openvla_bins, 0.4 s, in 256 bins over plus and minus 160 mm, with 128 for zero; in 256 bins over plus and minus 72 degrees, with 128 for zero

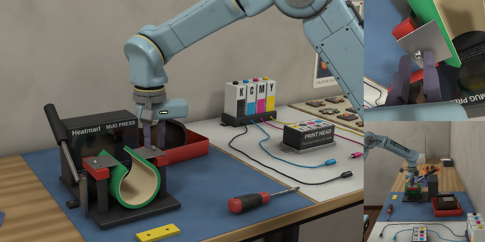R -67 43 1044, -1 95 31, -97 6 -22, 18. Camera 497, 0 -95 -31

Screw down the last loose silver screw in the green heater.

131 129 124 128 45 101 63
